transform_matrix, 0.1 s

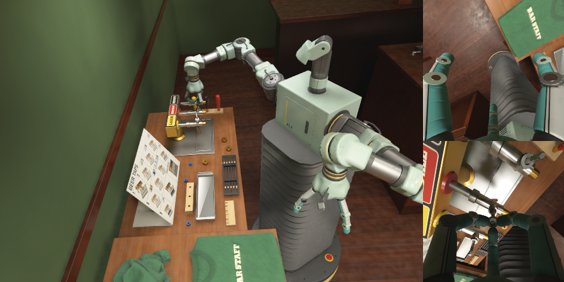R 234 -657 249, 0 0 -100, -87 50 0, 15, tips 0 -16 132, 13 7 132, -13 6 132. L 334 357 451, 0 0 -100, 84 -54 0, 142, tips 0 82 147, 71 -41 147, -71 -41 147. Base. Camera 849 687 1204, -35 -68 -65, -86 51 -8
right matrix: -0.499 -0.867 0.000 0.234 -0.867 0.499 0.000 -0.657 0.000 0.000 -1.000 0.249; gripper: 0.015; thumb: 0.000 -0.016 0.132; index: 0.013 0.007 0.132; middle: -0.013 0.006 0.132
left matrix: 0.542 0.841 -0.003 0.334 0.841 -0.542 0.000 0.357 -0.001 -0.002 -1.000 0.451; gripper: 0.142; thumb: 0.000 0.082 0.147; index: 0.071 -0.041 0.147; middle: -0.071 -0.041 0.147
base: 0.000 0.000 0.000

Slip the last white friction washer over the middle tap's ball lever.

right matrix: -0.499 -0.867 0.000 0.234 -0.867 0.499 0.001 -0.656 -0.001 0.000 -1.000 0.231; gripper: 0.000; thumb: 0.000 -0.011 0.129; index: 0.008 0.003 0.128; middle: -0.008 0.004 0.128
left matrix: 0.542 0.841 -0.003 0.334 0.841 -0.542 0.001 0.357 -0.001 -0.003 -1.000 0.451
